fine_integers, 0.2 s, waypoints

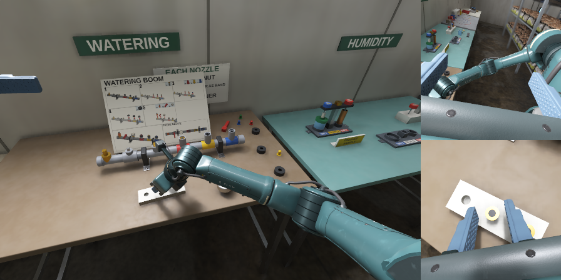R 563 12 49, 45 40 -80, 66 -75 0, 36. L 362 141 449, -8 -99 -7, -100 8 0, 110. Base. Camera 113 -24 548, 77 -22 -60, -28 -96 0
56311,1178,4855,-26063,-9876,-8675,3623,36219,14103,44887,11992,-12985,11176,11000,0,0,0

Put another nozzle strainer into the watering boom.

56485,1248,4493,-26073,-9886,-8727,3623,36202,14095,44898,11989,-12987,11178,11000,-2,-2,0
